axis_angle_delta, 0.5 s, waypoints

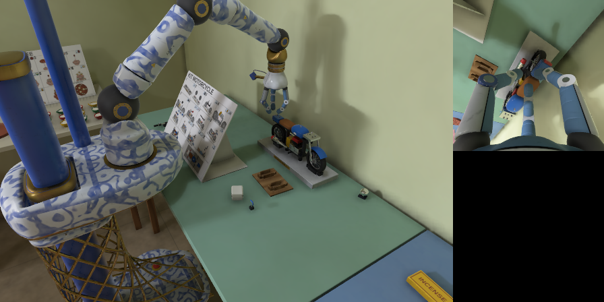R 608 4 180, 0 0 -100, 100 0 0, 24, tips 0 -20 147, 17 10 147, -17 10 147. Base. Camera -49 -832 674, 40 74 -54, 87 -49 -3

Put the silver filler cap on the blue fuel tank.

position: -2.2 14.5 -2.3; rotation: 0.22 -0.07 0.97 2.0; gripper: 2.4; thumb: 0.0 0.0 0.0; index: 0.0 0.0 0.0; middle: 0.0 0.0 0.0
base: 0.0 0.0 0.0
